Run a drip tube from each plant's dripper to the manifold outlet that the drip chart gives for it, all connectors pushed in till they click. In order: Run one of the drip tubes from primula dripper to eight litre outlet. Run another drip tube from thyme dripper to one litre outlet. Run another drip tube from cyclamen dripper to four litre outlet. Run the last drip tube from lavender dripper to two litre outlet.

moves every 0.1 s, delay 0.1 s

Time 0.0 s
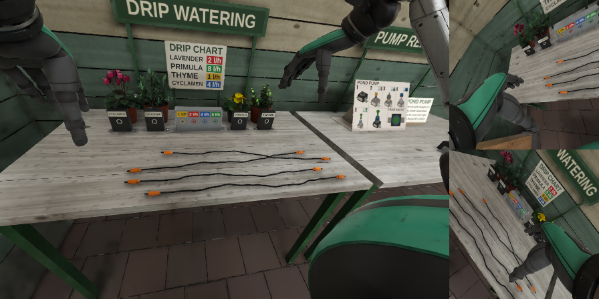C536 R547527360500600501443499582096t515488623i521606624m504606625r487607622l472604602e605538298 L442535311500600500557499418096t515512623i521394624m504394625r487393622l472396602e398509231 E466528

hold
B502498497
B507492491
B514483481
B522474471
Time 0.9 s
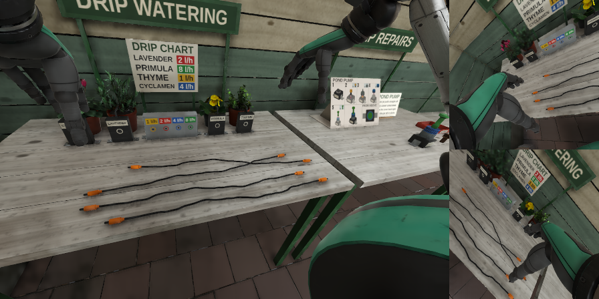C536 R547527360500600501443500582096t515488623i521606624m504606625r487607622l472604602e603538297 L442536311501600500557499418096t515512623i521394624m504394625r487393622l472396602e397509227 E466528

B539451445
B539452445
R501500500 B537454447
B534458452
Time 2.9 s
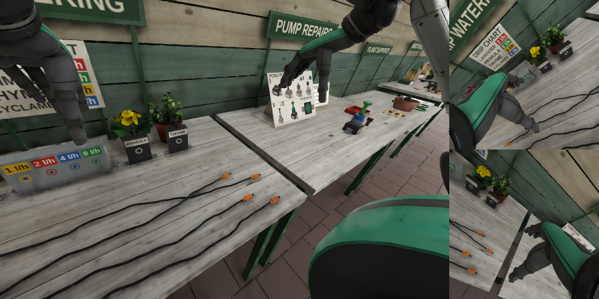C535 R547527360500600500443500582096t515488623i521606624m504606625r487607622l472604602e605537298 L442534311501600499557499418096t515512623i521394624m504394625r487393622l472396602e398511233 E466528

R500474498501500501500e500478500 L501474499e504498508
R500479498e501480499 L500479498e504496506
R500484499e502483498 L500484499e503494504
R500486501e501483498 L500486500e503493503
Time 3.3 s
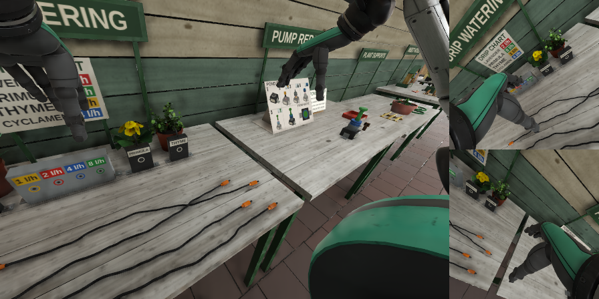C534 R545525362499600501443498582096t515488623i521606624m504606625r487607622l472604602e603537301 L440533314500600501557500418096t515512623i521394624m504394625r487393622l472396602e397517238 E466528

R499487501e501484498 L500487501e503493502
R499487500e501484498 L500487500e503493502
R500487500e502484498 L500487500e504494501
R500485500e502482497 L500485500e504493501
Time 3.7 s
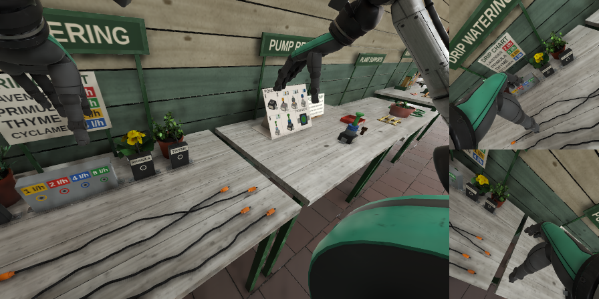C533 R543526365500600501443499582096t515488623i521606624m504606625r487607622l472604602e602536302 L438534316500600500557500418096t515512623i521394624m504394625r487393622l472396602e397521240 E466528

R500484500e502481497 L500485500e505492501
R500484500e501480498 L500484500e504492502
R500486500e501482498 L499486500e504494502
R499486500e501482498 L499486501e505495503
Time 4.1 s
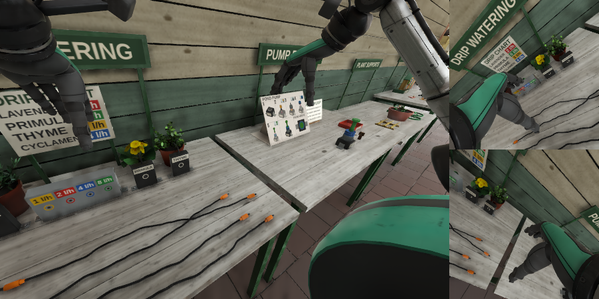C532 R542527367499600501443499582096t515488623i521606624m504606625r487607622l472604602e601537304 L437535318500600500557500418096t515512623i521394624m504394625r487393622l472396602e397525243 E466528

R499486501e501481498 L499486501e506497504
R499489501500499499500e502482498 L500489501499500500500e506501505
R499495501e502488498 L500496500e505506504
Re501496499
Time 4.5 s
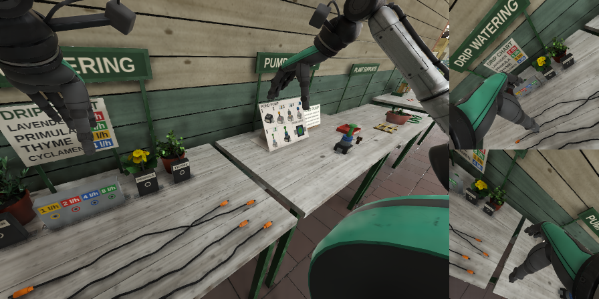C531 R540530369500600501443499582096t515488623i521606624m504606625r487607622l472604602e600537305 L435537320501600500557499418096t515512623i521394624m504394625r487393622l472396602e398531246 E466528

Re500501500
Re500501501
Re500500500
L500498500
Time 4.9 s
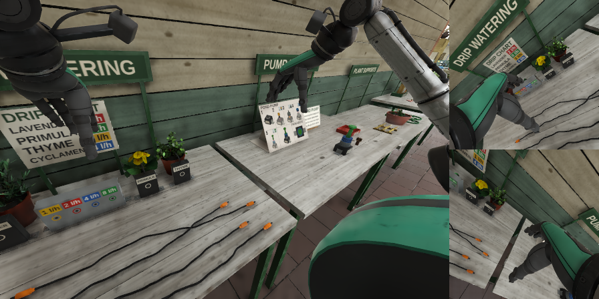C531 R540531369500600501442499582096t515488623i521606624m504606625r487607622l472604602e600537304 L435539320500600499557499418096t515512623i521394624m504394625r487393622l472396602e398533247 E466528

hold
hold
E512504
E539514
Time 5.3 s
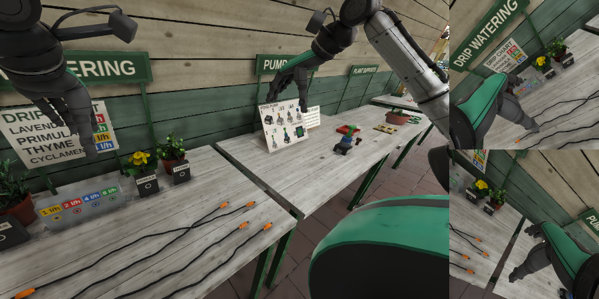C531 R540531369500600501443499582096t515488623i521606624m504606625r487607622l472604602e600537305 L435539321500600499557499418096t515512623i521394624m504394625r487393622l472396602e398533247 E466528

E573527
E602537
E613541
E602537
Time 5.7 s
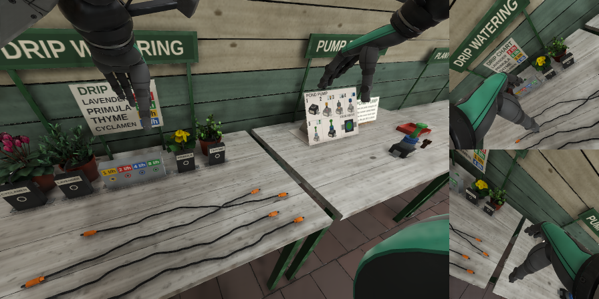C538 R585528348501600501473499596096t515488623i521606624m504606625r487607622l472604602e620534267 L469536337500600499527499404096t515512623i521394624m504394625r487393622l472396602e410530280 E485535

E572526
hold
hold
hold
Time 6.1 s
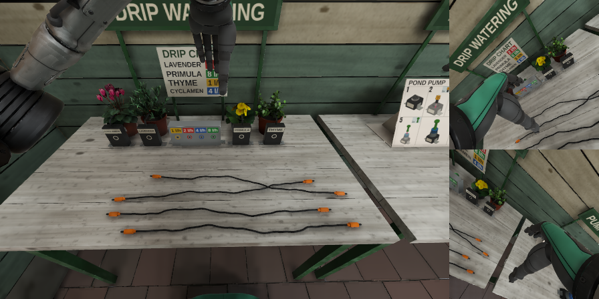C544 R611526324501600501497499600096t515488623i521606624m504606625r487607622l472604602e626532237 L496534341500600499503499400096t515512623i521394624m504394625r487393622l472396602e425528300 E499540

hold
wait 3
Li499500500m500504500
Li498500500m500524497r500516501l500505502
Li496500500m501551480r500544493l502529507
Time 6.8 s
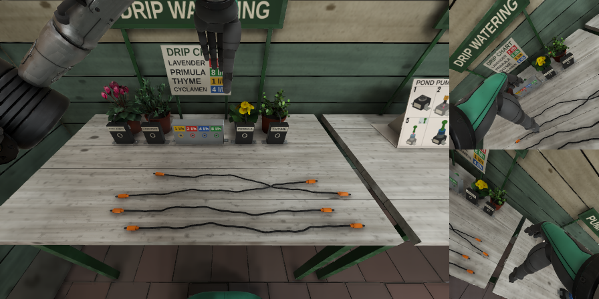C544 R612526324501600501498499600096t515488623i521606624m504606625r487607622l472604602e626532236 L497534341500600499502499400096t515512623i520394624m504401625r488397622l472397603e426528301 E500540

Li495500500m502555456r502562465l506558491
Lm502535456r503548448l507559463
Lm501512473r502520457l505533455
Lm501503492r501504480l501507468
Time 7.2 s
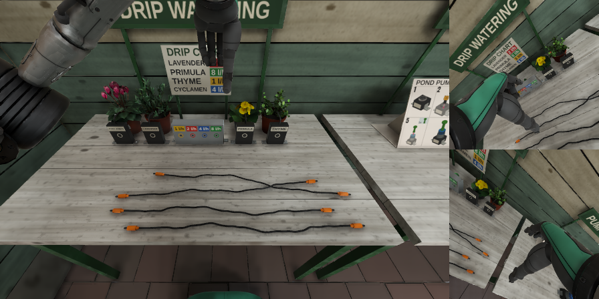C544 R612526324501600501498499600096t515488623i521606624m504606625r487607622l472604602e626532236 L497534341500600499502499400072t515512623i516396624m506455581r490459580l479460583e426528301 E500540

Lm500501495r500501496l500499489
Lr500500498
Ri499500500m500496500 Lr500500496l500500497
Ri497500500m500476497r500484501l500495502 Lr500499497l500500498
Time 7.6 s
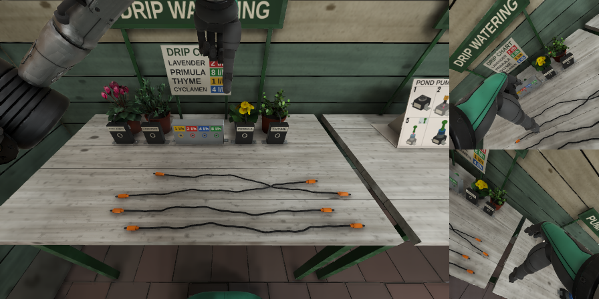C544 R612526324501600501498499600096t515488623i521606624m504606625r487607622l472604602e626532236 L497534341500600499502499400071t515512623i515396624m506456574r490460569l479461562e426528301 E500540

Ri496500500m501449480r500456492l502471507 Lr500500498l500500498
Ri495500500m502445456r502438465l506442491 Lr500500499
Rm502465456r503452448l507441463
Rm501488473r502478457l505467455
